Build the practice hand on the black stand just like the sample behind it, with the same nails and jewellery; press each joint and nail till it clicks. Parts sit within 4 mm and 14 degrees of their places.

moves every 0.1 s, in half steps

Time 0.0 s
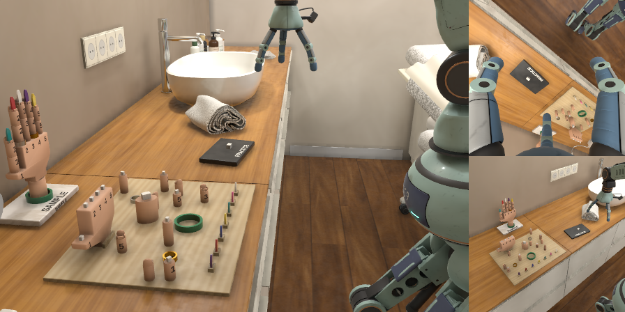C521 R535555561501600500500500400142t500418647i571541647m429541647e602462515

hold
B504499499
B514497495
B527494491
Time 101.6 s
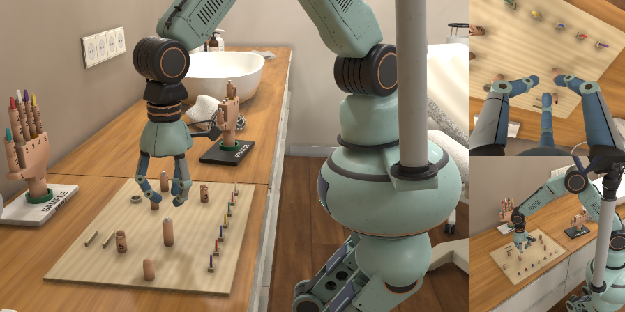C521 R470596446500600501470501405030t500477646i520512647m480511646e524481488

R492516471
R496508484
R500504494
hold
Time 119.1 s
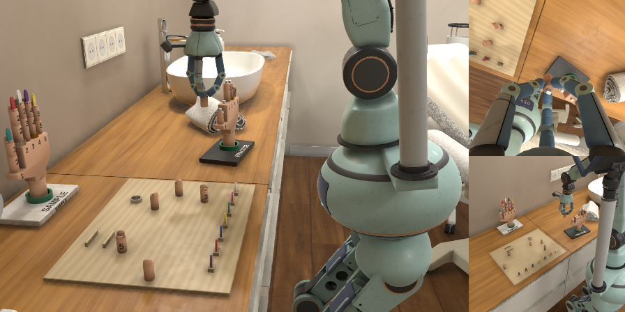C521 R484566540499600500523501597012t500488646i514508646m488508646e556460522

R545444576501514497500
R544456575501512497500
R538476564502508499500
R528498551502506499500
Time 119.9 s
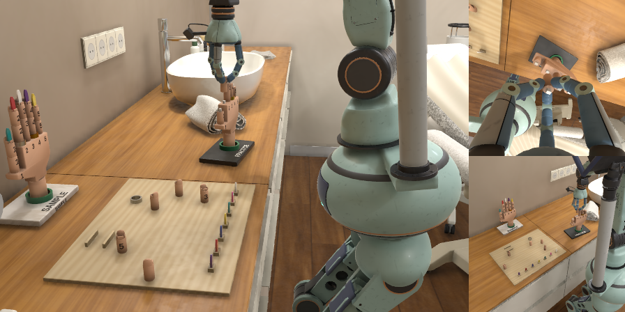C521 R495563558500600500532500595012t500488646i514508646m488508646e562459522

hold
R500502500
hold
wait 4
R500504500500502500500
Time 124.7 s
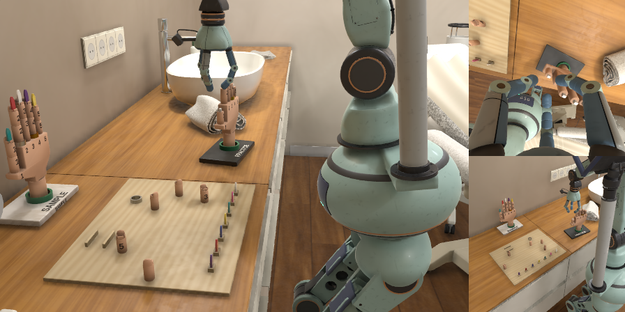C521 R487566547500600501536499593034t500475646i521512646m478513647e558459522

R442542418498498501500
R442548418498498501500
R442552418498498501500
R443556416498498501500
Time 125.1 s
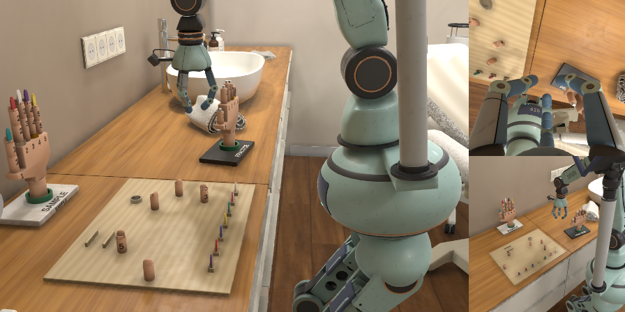C521 R474576529501600501535499594034t500475646i521513646m478513647e545463522

R442556418498498501500
R443558420498498501500
R444560419
R445558421499496503500
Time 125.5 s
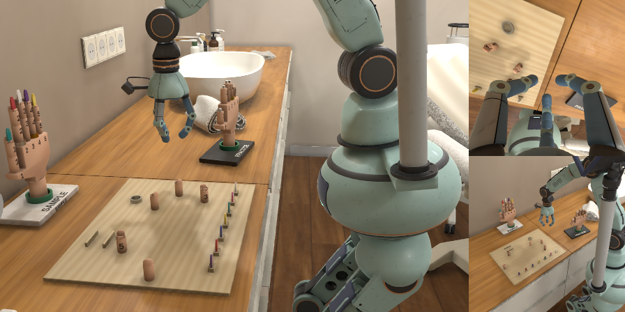C521 R462589511501600501534499594034t500475646i521513646m478513647e529471517

R446558423
R448558428
R453554435
R459548444496498502500
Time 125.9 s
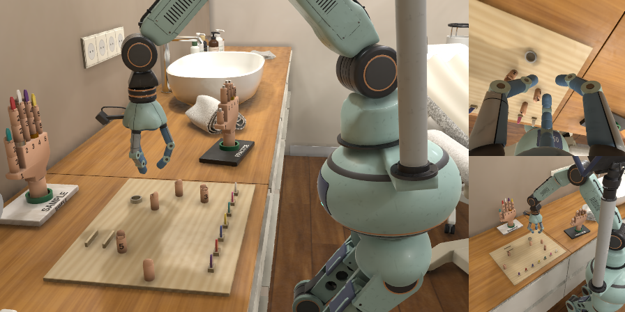C521 R450601495501600501532499595034t500475646i521513646m478513647e515482509

R469538457
R478530468
R487518479
R491510489
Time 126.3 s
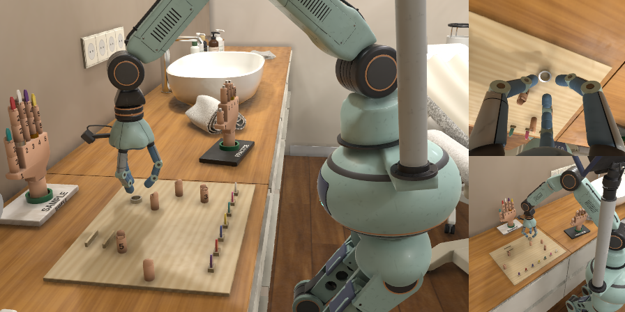C521 R445608488500600500531500595034t500475646i521513646m478513647e509489505

hold
hold
R500500500
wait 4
R500502500
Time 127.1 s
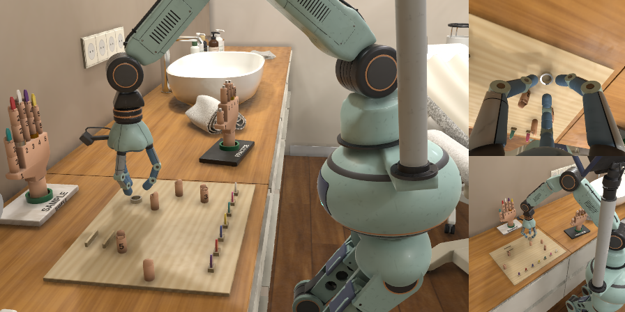C521 R445608487500600500531500595034t500475646i521513646m478513647e509489505

R500508500
R500514500
R503520501
R503522501
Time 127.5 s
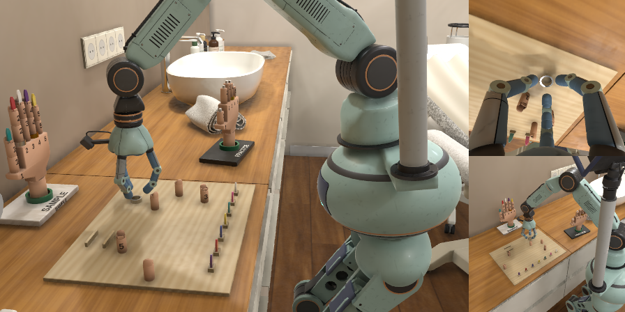C521 R445611487500600500531500595034t500475646i521513646m478513647e508491505

R500522500
R500516500
R500510500
hold
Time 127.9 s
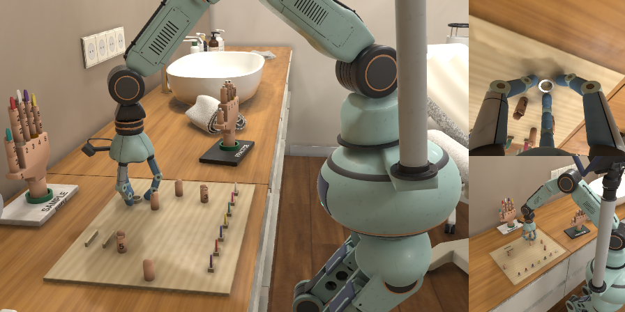C521 R445615487500600500531500595034t500475646i521513646m478513647e506493504

hold
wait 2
R500498500t500504500i496498500m504498500
hold
Rt500504500i496498500m504498500
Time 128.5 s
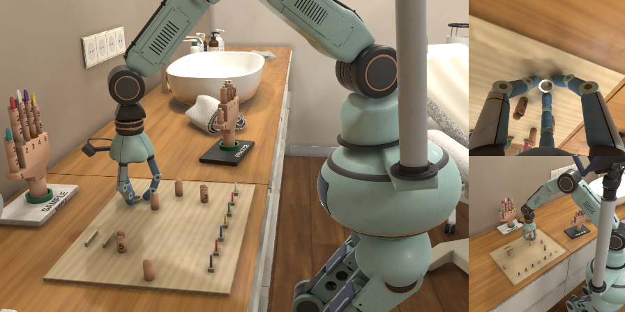C521 R445615487500600500531500595027t500478646i518511646m481511647e506493504

Rt500504500i496497500m505497500
Rt500504500i496497500
Rt500504500i496497500m505497500
Rt500502499i497498498m504498498
Rt500504498i495497497m506496496
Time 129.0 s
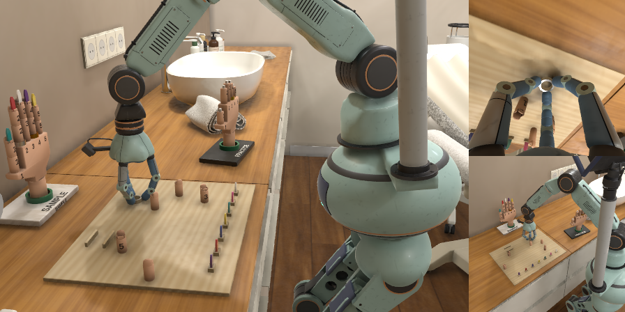C521 R445614487500600500531500595022t500481647i516509647m483510648e506493504

hold
Rm505497497
hold
hold
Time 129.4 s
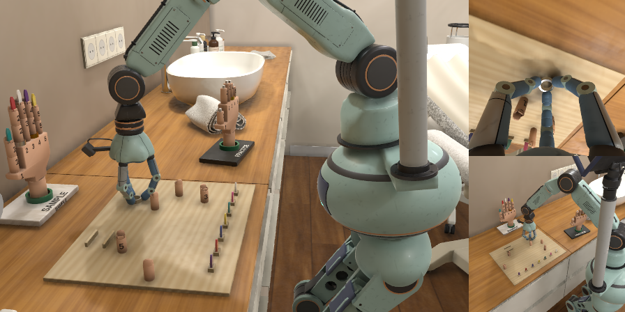C521 R445614487500600500531500595022t500481646i516509646m484509646e506493504

R500498500
R500494500
R504486505
R510476513
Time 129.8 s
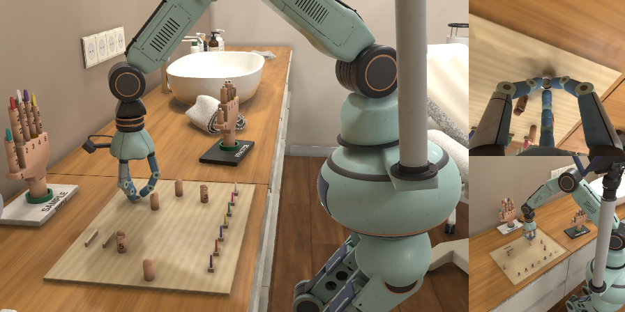C521 R445612488500600500531501595014t500484645i512507645m488507644e507491505

R521464528i498499499m503498499
R529452544t500501500i498499500m502499500
R539444557502500499500t500501502i500500503m500500503
R547438569t500501502
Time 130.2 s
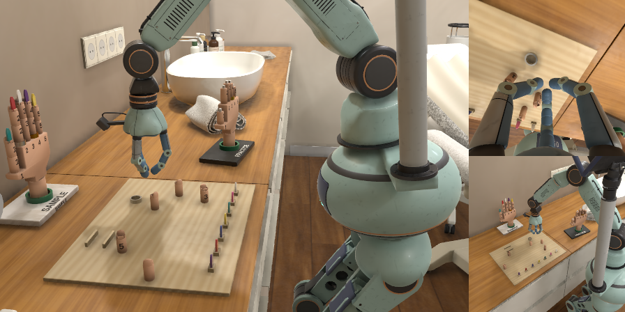C521 R453601499500600500531500595012t500485646i512507646m489506646e515482510

R551436576t500503501i498499502m501499502
R554436577t500505500i495497500m504498500
R543450560t500505500i494497500m505497500
R518478527t500505500i494497499m505497500
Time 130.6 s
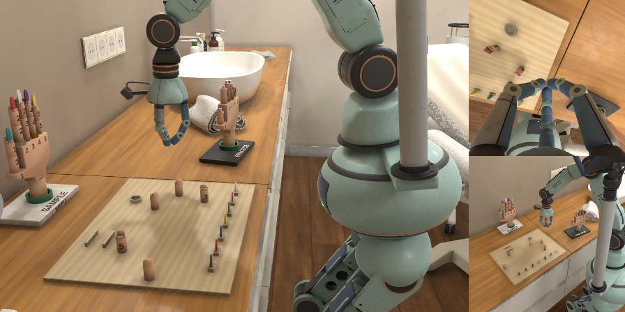C521 R463589513499600500531500595003t500490647i507504647m492505647e529471517

R502496506t500505500i495497499m505497500
Rt500505500
Rt500504498i494497497m505497497
Rt500505497i492496496m507496496
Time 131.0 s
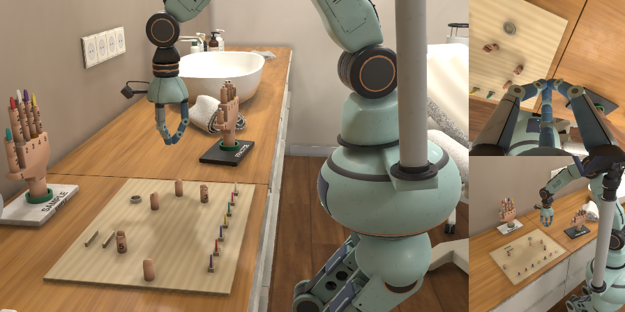C521 R463589513500600500531500595000t500492647i506504648m493504648e529471518

R499498498t500505497m508496496
R495498493t500504498i494496497m506497497
R489500485t500497499i501501498m499501498
R484504477t500487500i511506499m489506499
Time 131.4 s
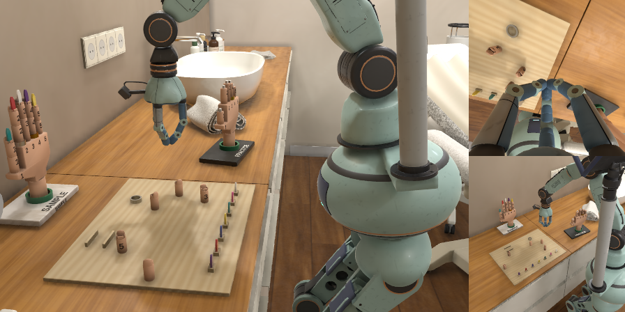C521 R461589510500600500531500595001t500490647i507504647m493504647e529472517

R478508468500502500500t500484500i515509499m485509499
R472516460t500487500
R468526455
R465536452498502501500
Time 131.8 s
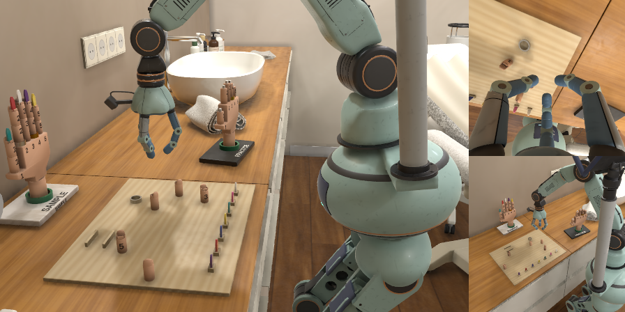C521 R455594501500600500532499595032t500476646i521512646m479512646e522476513

R464540450t500499500
R466542451500502500500
R471542456
R473540461499502503500
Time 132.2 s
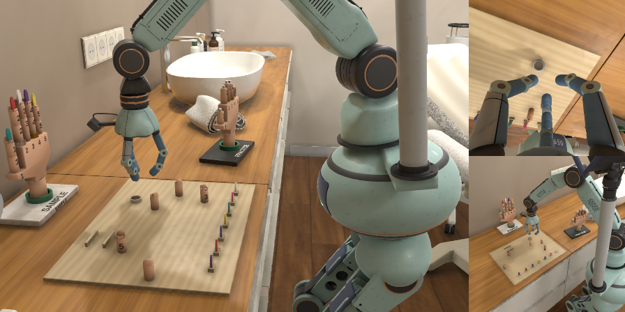C521 R447603491501600500534499594034t500475647i521512647m478512647e513484508

R479534472499502503500
R487526479
R491516489
R496508495
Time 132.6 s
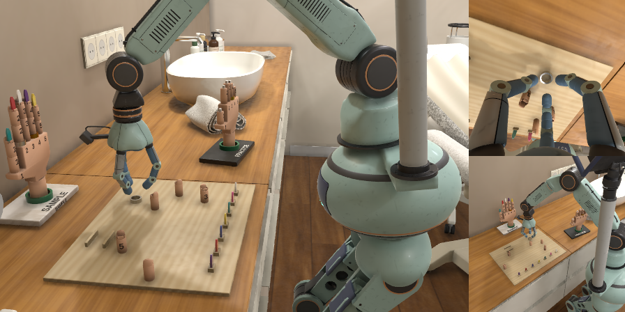C521 R445608487500600500534500594034t500475647i521512647m478512647e509489505

R499504498
hold
hold
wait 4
R500502500
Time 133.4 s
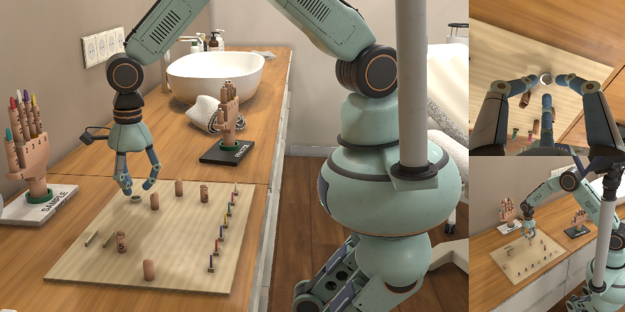C521 R445608487500600500534500594034t500475647i521512647m478512647e509490505

R500506500
R500514500
R501520502
R501524502
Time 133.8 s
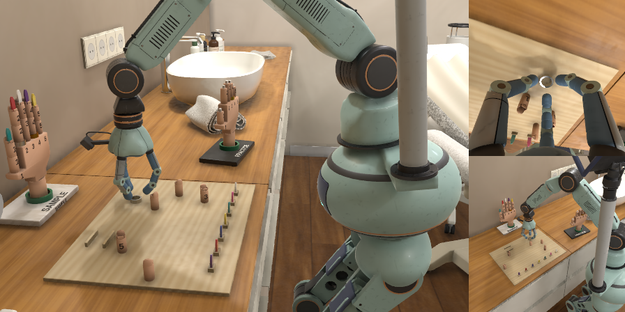C521 R445612487500600500534500594034t500475647i521512647m478512647e508491505

R502524499
R502516499
R500508500
hold
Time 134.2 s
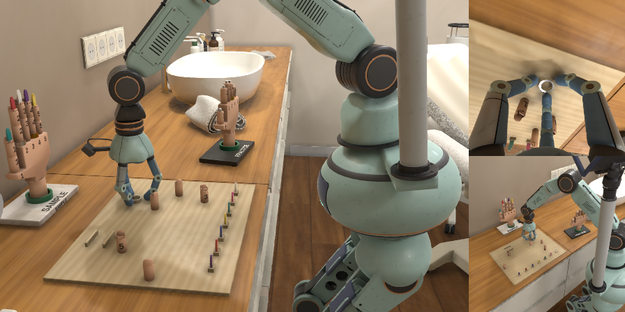C521 R445615487500600500534500594034t500475647i521512647m478512647e506493504

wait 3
Rt500505500i496498500m504498500
hold
Rt500505500i496497500m504498500
Rt500505500i496497500m504497500
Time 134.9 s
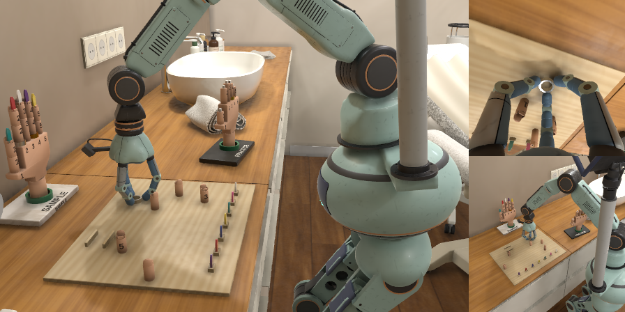C521 R445615487500600500534500594026t500480647i518511647m482511647e506493504

Rt500505500i496497500m504497500
Rt500501500i499500500m501500500
Rt500503498i495497497m505497497
Rt500504497i494497496m506497496
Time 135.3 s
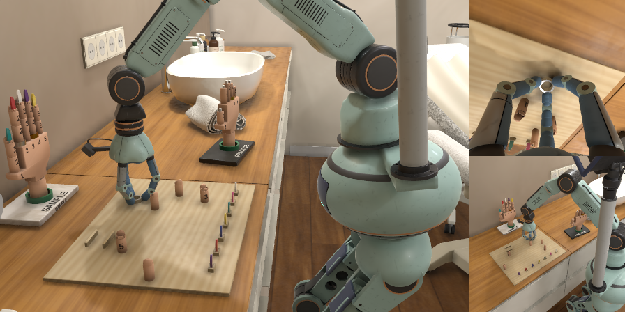C521 R445615487500600500534500594022t500481647i516509647m483510647e506493504

Ri494497497m506497497
Ri495497498m505497498
hold
hold
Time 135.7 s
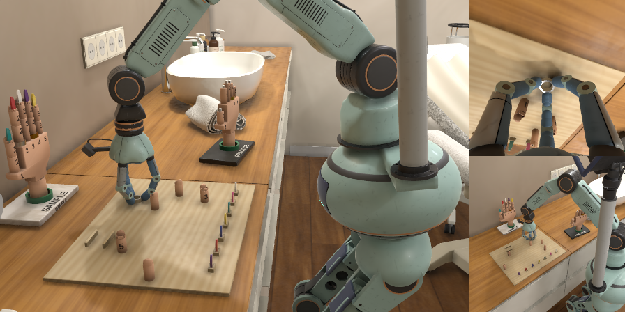C521 R445615487500600500534500594022t500482646i516509646m483510646e506493504

Rt500502499i497499499m502498499
Rt500499500i500500499m500500499
Rt500498500i502501500m498501500
Rt500498500i502501500
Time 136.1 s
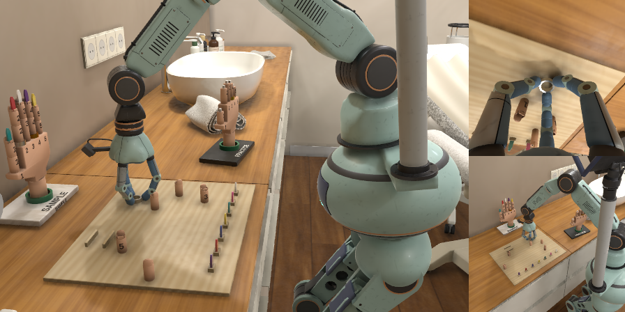C521 R445615487500600500534500594025t500480646i518510646m482510646e506493504

Rt500498500
Ri502501500m499501500
R500502500
R500504500t500499500
hold
hold
Rm499501501
Ri501501501
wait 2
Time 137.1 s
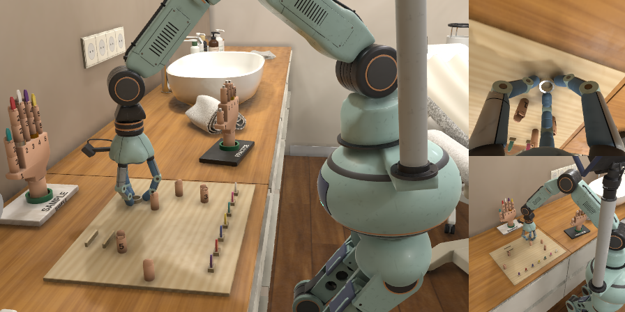C521 R445615487500600500534500594029t500477646i519511646m481511646e506493504

Rm498501501
R500500500t500504500i496498500m503498500
hold
Rt500504500i496497500m504498500
Ri495497500m504497500
Rt500502499i496498498m503498498
Rt500504498i494497497m506497497
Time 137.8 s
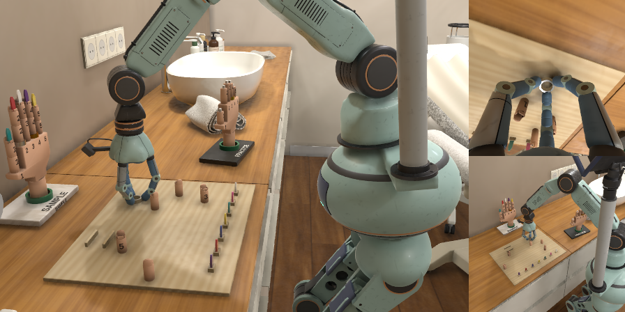C521 R445615487500600500534500594023t500481647i517510647m483510647e506493504

hold
hold
R500498500m505497498
R501494502
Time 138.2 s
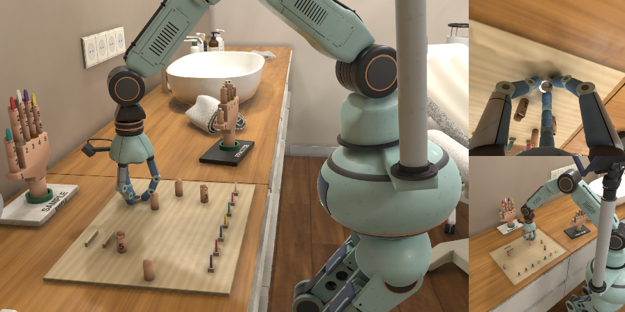C521 R445615487500600500534500594022t500481646i516509647m483510646e506493504

R505486507
R510476513
R518462527
R529450544
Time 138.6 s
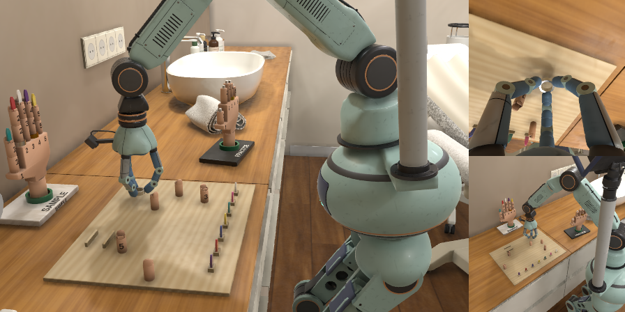C521 R447610490500600500534500594022t500481646i516509647m483510646e510488506

R543440560
R549436570
R551436574
R552434578
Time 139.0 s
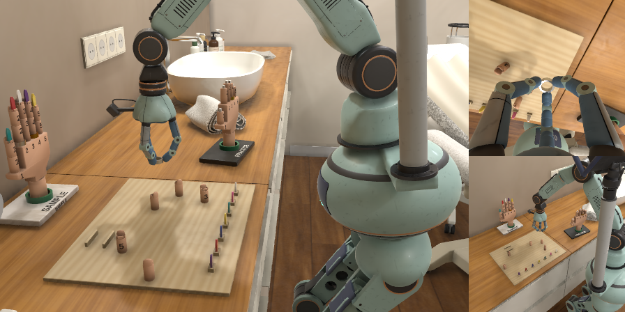C521 R457596505499600500534501594022t500481646i516509647m483510646e523476514

R554436577501498497500
R555436579
R556434581502498499500
R556436581
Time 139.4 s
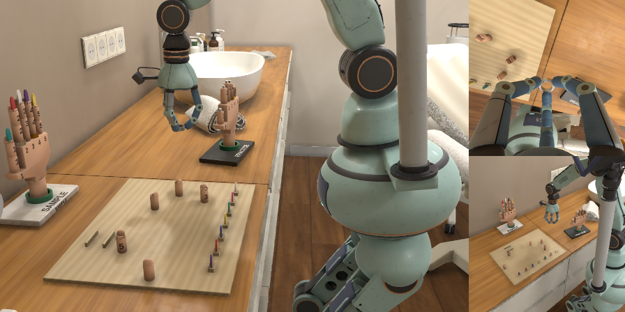C521 R469581522499600500533501594022t500481646i516509647m483510646e539466521

R556438581501498497500
R556440583
R555446583
R556450581
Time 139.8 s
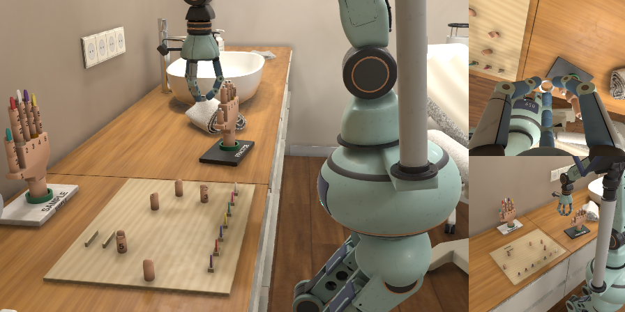C521 R482568540499600499532501595022t500481646i516509647m483510646e554460523

R551458574502498499500
R547468569
R536484554
R526494541i496496498
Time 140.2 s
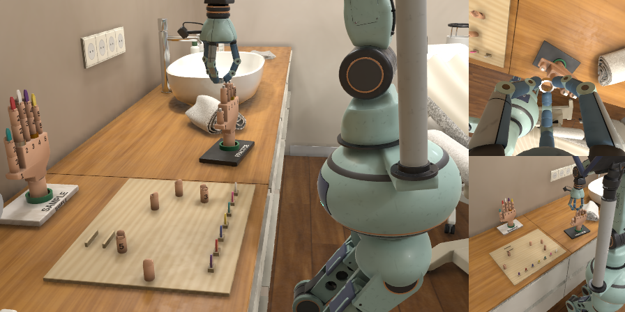C521 R492562555499600499532501595022t500481646i516509647m483510646e562459522

R515500524
R507504512
R502504506
hold
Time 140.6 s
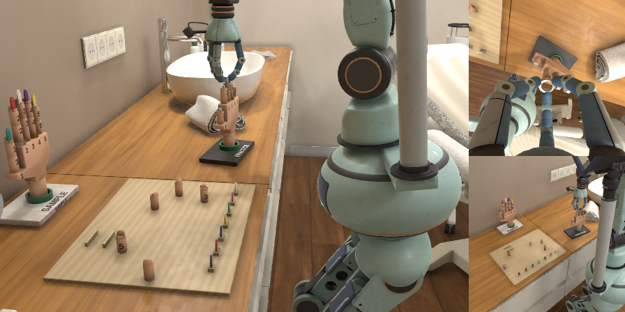C521 R494562558500600500532500595022t500481646i517509647m484509646e562459522

hold
R500500500i495498498m504497498
hold
hold
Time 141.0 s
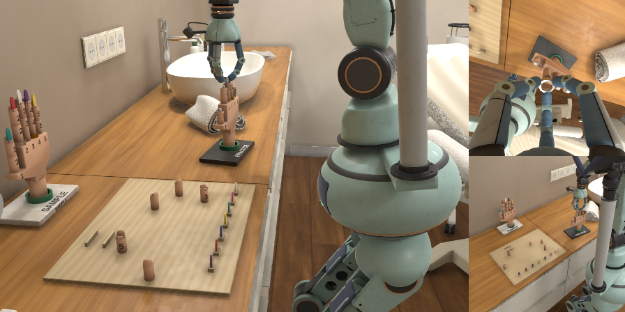C521 R494562558500600500532500595022t500481646i516509647m483509646e562459522

hold
R500502500
R501506502
R503510501498500501500
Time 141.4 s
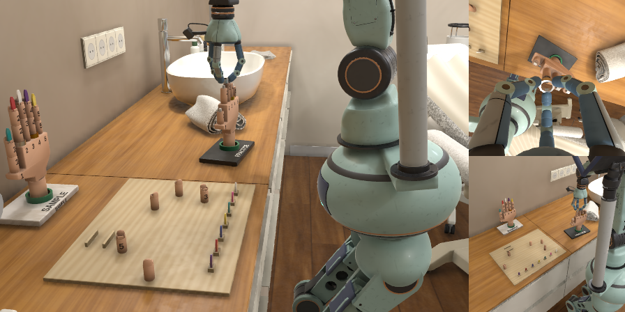C521 R494563558500600500532500595022t500481646i516509647m483509646e562459522

R503514501
R500520500498500501500
R500526500
R500532500
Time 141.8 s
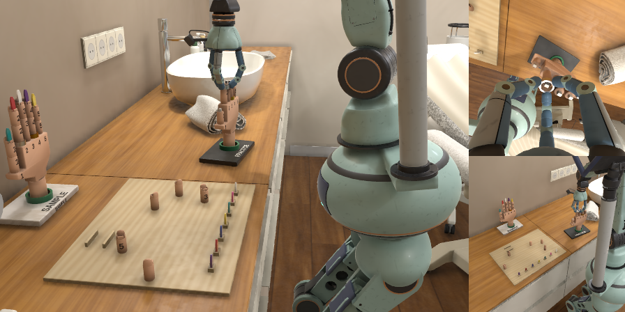C521 R495568558499600499532502595022t500481646i516509646m483509646e560459523

R500536500
R500540500
R500538500
R500526500
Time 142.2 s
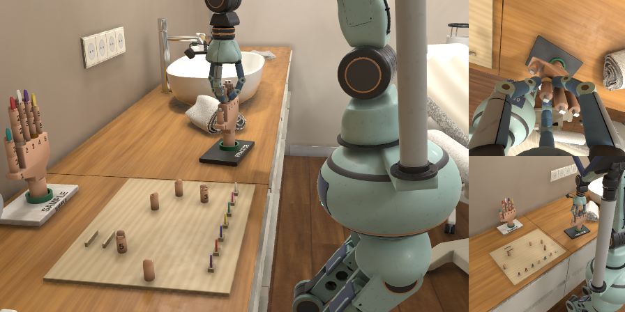C521 R495576558499600499532502595022t500481646i516509647m483509646e555460525

R500514500
hold
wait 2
Rt500502499i498498499m502499499
Rt500501500i499500500m501500500
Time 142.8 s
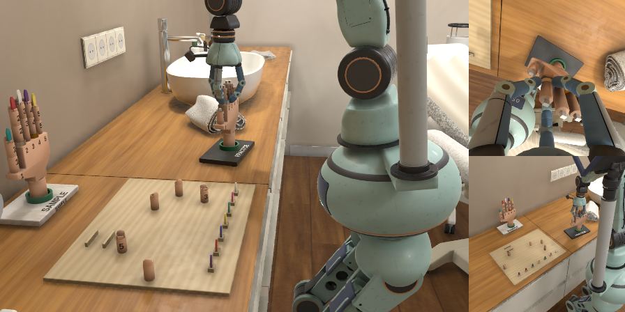C521 R495577558499600499532502595022t500481646i516509647m483509646e555461526

Rt500498500i502501500m498501500
Rt500496500i504502500m496502500
Rt500496500i504502500
Ri504502500
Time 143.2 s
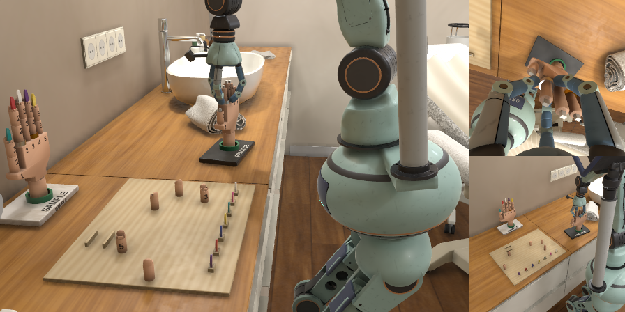C521 R495577558499600499532502595029t500477646i519511647m480511647e555461526

Rt500498500
Rm499501500
hold
hold
R500492500
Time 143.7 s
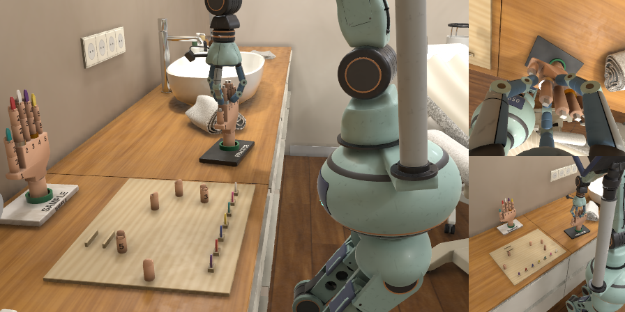C521 R495577558499600499532502595034t500475646i522512647m478512647e555461526

R502482499
R502468499
R499456498499498498500
R495452489500494500500
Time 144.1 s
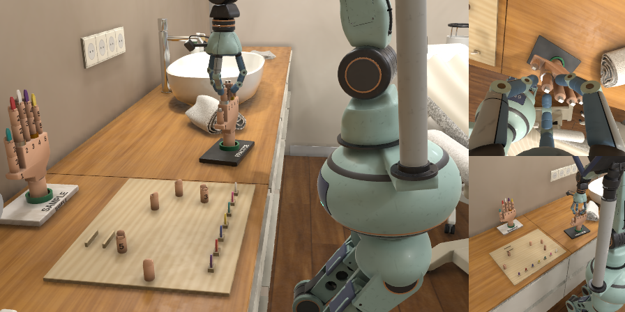C521 R494569558499600499530502595034t500475646i522512647m478512647e558460524

R489456479500488500500i499500500
R480474458500474500500t500505498i492496497m507496497
R470492439502456499500t500502500i498499500m502499500
R462514420502438499500t500507498i491495496m509495496
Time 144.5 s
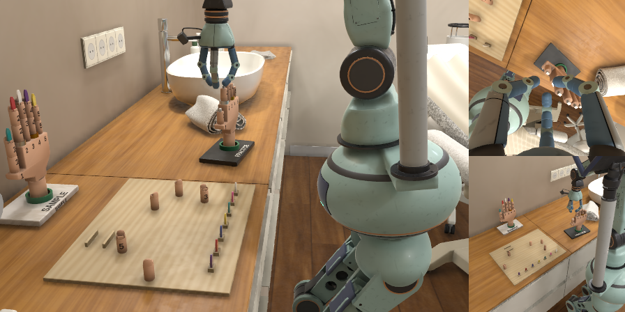C521 R489565547500600500505500600026t500478646i518510646m482510646e561459522

R457528408500422500500t500498501i501501501m498501501
R457536408500412500500t500498501i502501501m498501501
R458540409500404500500
R459540413498400501500
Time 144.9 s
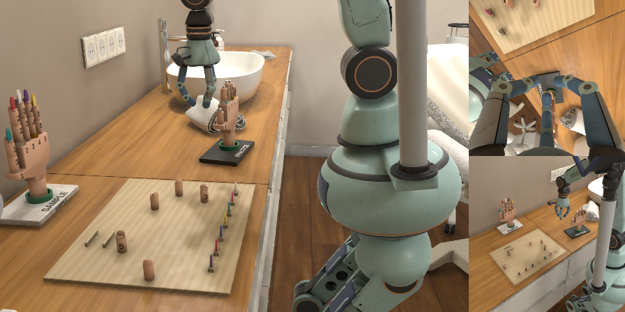C521 R480572527501600501440500580028t500477646i518511646m481511646e553461521

R461542417498398501500
R463542418498398501500
R461544419498398501500
R462546420498400501500
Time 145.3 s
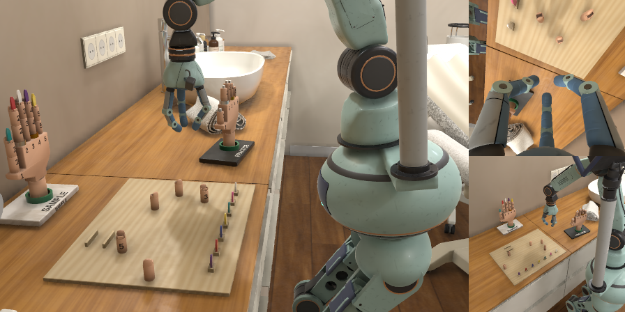C521 R471582509501600501401500515028t500477646i519511646m481511646e541465518

R461548419498400501500
R461548417498404501500
R463550416498410501500
R464550420498422501500
